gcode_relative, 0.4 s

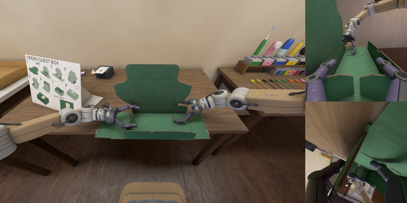R 484 -121 35, 7 85 -53, -90 -17 -40, 58, tips 0 -34 146, 0 40 147. L 427 85 80, -1 -100 -5, -100 1 0, 91, tips 0 54 146, 0 -54 147. Base. Head 0 44. Camera 114 0 484, 72 0 -70, 0 -100 0

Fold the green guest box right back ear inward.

T1 G91 G1 X2.2 Y-22.8 Z14.3 A-1.1 B22.8 C-10.7 S54.7
T1 M100 (thumb) 0.0 -1.5 0.1
T1 M100 (index) 0.0 -6.4 -1.0
T2 G91 G1 X-0.3 Y-0.2 Z0.2 A0.0 B0.0 C0.0 S92.4
T2 M100 (thumb) 0.0 1.1 0.2
